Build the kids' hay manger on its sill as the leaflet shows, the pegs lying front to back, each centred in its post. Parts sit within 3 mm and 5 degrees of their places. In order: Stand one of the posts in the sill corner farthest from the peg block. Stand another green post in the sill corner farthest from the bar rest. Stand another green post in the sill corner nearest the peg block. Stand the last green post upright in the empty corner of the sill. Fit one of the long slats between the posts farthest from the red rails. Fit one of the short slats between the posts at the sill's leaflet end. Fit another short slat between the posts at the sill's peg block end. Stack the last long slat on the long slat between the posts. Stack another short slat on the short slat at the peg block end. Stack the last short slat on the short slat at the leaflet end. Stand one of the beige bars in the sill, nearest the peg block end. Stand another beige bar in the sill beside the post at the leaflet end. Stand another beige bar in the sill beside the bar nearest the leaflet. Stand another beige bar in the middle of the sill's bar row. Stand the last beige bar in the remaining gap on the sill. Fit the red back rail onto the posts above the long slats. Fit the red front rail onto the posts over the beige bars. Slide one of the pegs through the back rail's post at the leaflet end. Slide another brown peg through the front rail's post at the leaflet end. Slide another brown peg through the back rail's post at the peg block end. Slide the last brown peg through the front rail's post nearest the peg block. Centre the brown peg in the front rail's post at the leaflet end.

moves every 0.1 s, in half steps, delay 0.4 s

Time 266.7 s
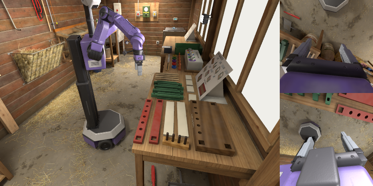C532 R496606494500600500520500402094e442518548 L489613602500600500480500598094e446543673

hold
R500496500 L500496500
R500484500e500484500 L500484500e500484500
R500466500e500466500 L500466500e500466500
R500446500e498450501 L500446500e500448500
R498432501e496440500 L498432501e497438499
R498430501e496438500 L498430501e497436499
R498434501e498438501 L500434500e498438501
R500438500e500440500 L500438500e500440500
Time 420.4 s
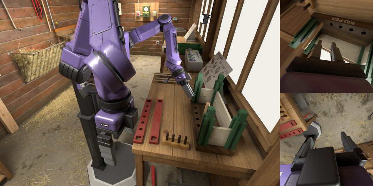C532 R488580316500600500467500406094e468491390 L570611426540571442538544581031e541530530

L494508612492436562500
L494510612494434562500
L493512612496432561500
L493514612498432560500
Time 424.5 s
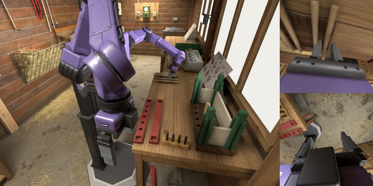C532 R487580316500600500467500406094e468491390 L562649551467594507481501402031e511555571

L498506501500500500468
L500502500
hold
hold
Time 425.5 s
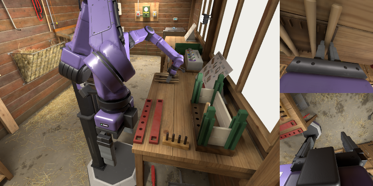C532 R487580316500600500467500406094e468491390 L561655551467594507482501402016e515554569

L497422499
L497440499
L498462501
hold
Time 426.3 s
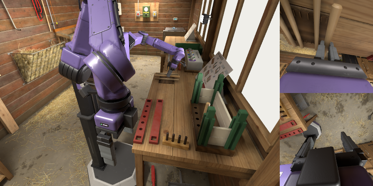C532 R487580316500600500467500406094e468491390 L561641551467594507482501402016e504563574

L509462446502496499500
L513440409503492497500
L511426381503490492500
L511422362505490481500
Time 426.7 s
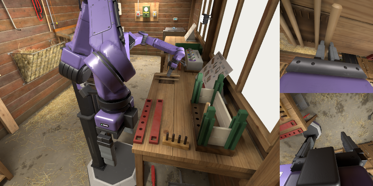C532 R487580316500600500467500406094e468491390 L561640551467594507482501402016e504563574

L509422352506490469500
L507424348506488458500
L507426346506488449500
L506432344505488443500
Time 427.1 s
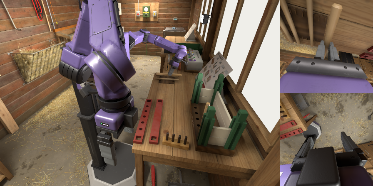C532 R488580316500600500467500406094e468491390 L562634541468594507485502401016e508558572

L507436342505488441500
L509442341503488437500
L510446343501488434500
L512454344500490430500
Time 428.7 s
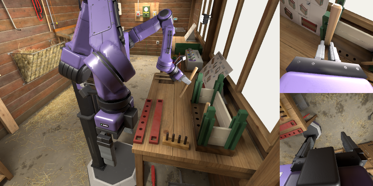C532 R487580316500600500467500406094e468491390 L578608452582556516517504402016e543525504

L524516494
hold
hold
hold
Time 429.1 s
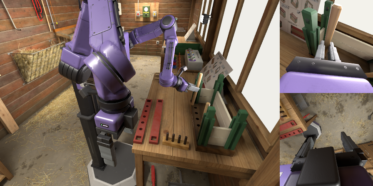C532 R488580316500600500467500406094e468491390 L587614445591538514515501401016e544531493

L500502500499500498500
L502506499
L502510499
L500514500
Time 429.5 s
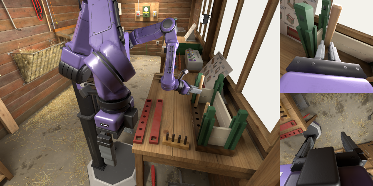C532 R487580316500600500467500406094e468491390 L590616444593534513514500401016e544533491

L500518500
L498520501
L500524500
L500526500
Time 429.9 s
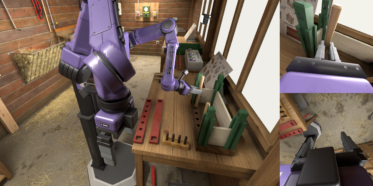C532 R487580316500600500467500406094e468491390 L590617444593534513514500401016e544534490

L501532502
L501532502
L500526500
L500518500
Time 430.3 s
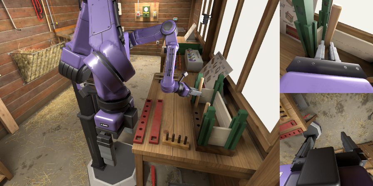C532 R487580316500600500467500406094e468491390 L590620444593534513514500401016e545536489

L500510500
hold
hold
hold
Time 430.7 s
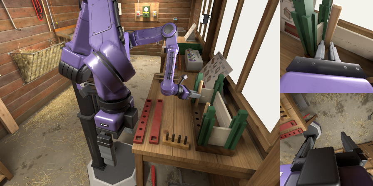C532 R487580316500600500467500406094e468491390 L590625444593534513514500401016e545540488

hold
L500502500500500500515
hold
hold
hold
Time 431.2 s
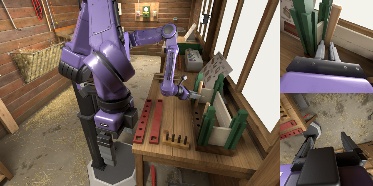C532 R487580316500600500467500406094e468491390 L590626444593534513514500401016e545541488

L498498501
L491496500
L484492498
L472488495
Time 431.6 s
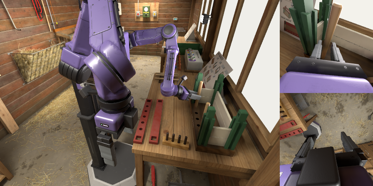C532 R488580316500600500467500406094e468491390 L590626444593534513514500401031e545541488

L460484494
L441472491
L431462498501498502500
L446474532506498519500
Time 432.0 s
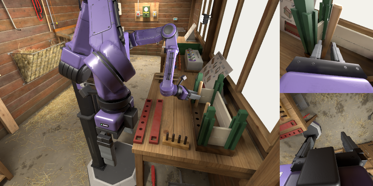C532 R487580316500600500467500406094e468491390 L589625444593534513514500401031e545540487

L470496576512498538500e508460593
L492518617518500556500
L498530641518504566500
L498534649518506571500
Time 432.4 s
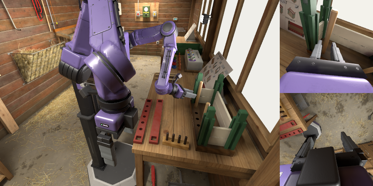C532 R487580316500600500467500406094e468491390 L579621443593535514514501401031e543535486

L493534654516508572500
L491534653514510572500
L488534652513512573500
L486534652510512572500
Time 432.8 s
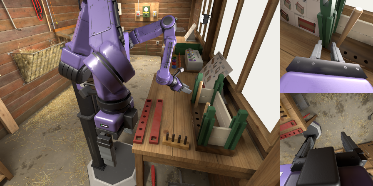C532 R488580316500600500467500406094e468491390 L579624463578560518511515402031e545531511

L486532652505512572500
L484532653504512573500
L484530651501512572500
L482528652499510572500
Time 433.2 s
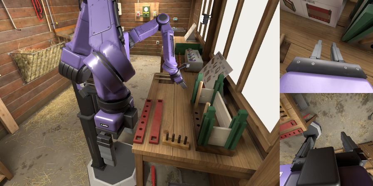C532 R487580316500600500467500406094e468491390 L578629486551584520498525403031e537531540

L483526654496508571500
L482524657495502572500
L481522659494496570500
L479520660494492570500
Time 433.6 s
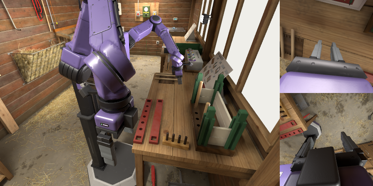C532 R487580316500600500467500406094e468491390 L576634510518596519483522404031e525535557

L480518658495490568500
L480514644497490563500
L483510625496490556500
L485506600498492545500
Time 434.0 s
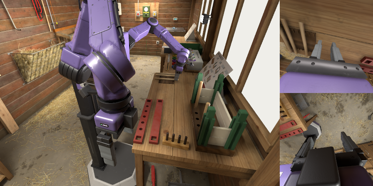C532 R487580316500600500467500406094e468491390 L573637530486598516477513404031e522538561

L488504577497494534500
L491502550
L495500528500498511500
hold
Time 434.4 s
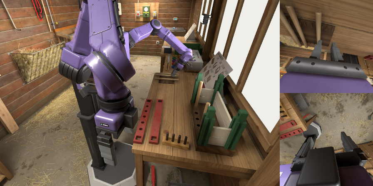C532 R488580316500600500467500406094e468491390 L570640554452587512480502402031e529542555

hold
hold
hold
L492520501
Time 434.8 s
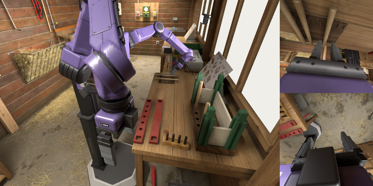C532 R487580316500600500467500406094e468491390 L569640560444582510482500402031e532545553

L486542502
L477560503
L475566502
L476560504500500500500
L480550504
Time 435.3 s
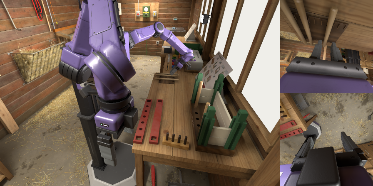C532 R487580316500600500467500406094e468491390 L568641560444582510482500402031e532546553

L486534502
L492522501
hold
L498506501500500500468
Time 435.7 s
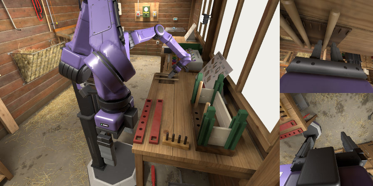C532 R488580316500600500467500406094e468491390 L565651561444582511482500402031e533551553

hold
hold
L500500500
L500498500
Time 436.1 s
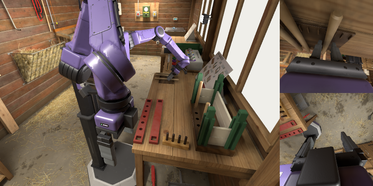C532 R487580316500600500467500406094e468491390 L564654561444582511482500402031e533552553

L500492500
L500480500
L499460498
L499442498
L499426498
L498422501
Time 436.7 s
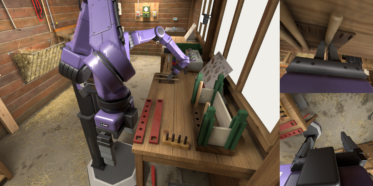C532 R487580316500600500467500406094e468491390 L563654561444582511482500402016e533552553

L498440501
L498464501
hold
L500494500
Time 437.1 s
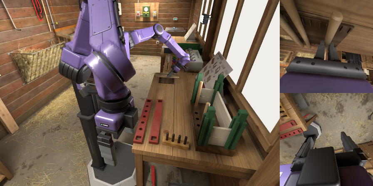C532 R487580316500600500467500406094e468491390 L564646561444582511482500402016e529546556

hold
hold
L509488472498504501500
L520476441496506500500
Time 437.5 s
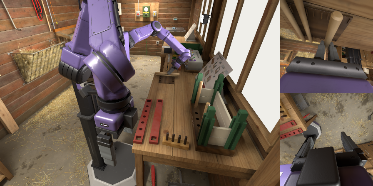C532 R487580316500600500467500406094e468491390 L563640561444582511482500402016e528544557

L528460400489510496500
L531448373484514489500
L526440351478516479500
L521434340475516472500
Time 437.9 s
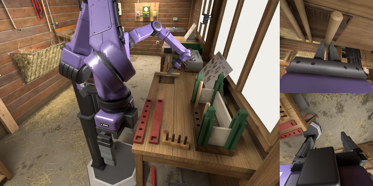C532 R487580316500600500467500406094e468491390 L564639561444582511481500402016e528543557

L513432337471516465500
L508432335470516461500
L503434333469516459500
L500434332470516456500
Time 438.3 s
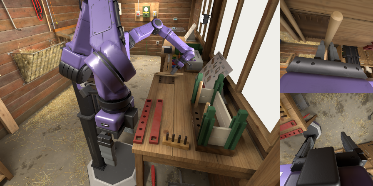C532 R488580316500600500467500406094e468491390 L568633544448585509475495403016e529539555

L498436331471516454500e480490513
L496436331472516451500e487488506
L496438331471514449500e497484497
L496440331472514447500
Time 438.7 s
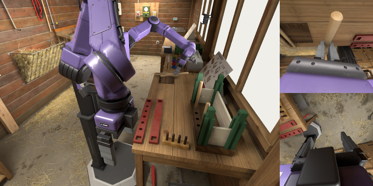C532 R487580316500600500467500406094e468491390 L570623519465594500465487407016e524536558

L498444331472512442500
L499450330473510440500
L504456330473506438500
L508464330473502438500
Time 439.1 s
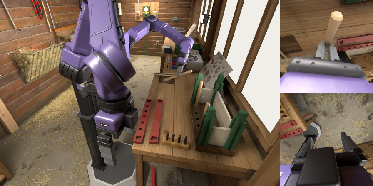C532 R487580316500600500467500406094e468491390 L569612491492599487452485414016e522533559

L516476333470498437500
L526490340470494437500
L537510355470494441500
L547528372470494446500
